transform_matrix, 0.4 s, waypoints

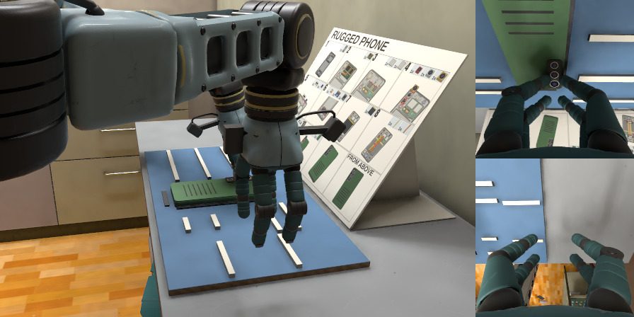R 419 -291 116, 0 0 -100, 0 -100 0, 49, tips 18 -33 131, 19 33 131, -19 33 132, -19 -33 131. L 486 29 47, 26 0 -97, -1 100 0, 11, tips 19 14 131, 19 -13 131, -19 -13 131, -19 13 131. Base. Camera 264 -749 384, 23 90 -36, 97 -24 2
right matrix: 1.000 0.001 0.000 0.419 0.001 -1.000 0.004 -0.291 0.000 -0.004 -1.000 0.116; gripper: 0.049; thumb: 0.018 -0.033 0.131; index: 0.019 0.033 0.131; middle: -0.019 0.033 0.132; ring: -0.019 -0.033 0.131
left matrix: -0.965 -0.007 0.262 0.486 -0.006 1.000 0.004 0.029 -0.262 0.002 -0.965 0.047; gripper: 0.011; thumb: 0.019 0.014 0.131; index: 0.019 -0.013 0.131; middle: -0.019 -0.013 0.131; ring: -0.019 0.013 0.131
base: 0.000 0.000 0.000

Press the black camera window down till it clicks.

right ring: -0.019 -0.033 0.132
left matrix: -0.965 -0.008 0.262 0.486 -0.007 1.000 0.005 0.029 -0.262 0.003 -0.965 0.050
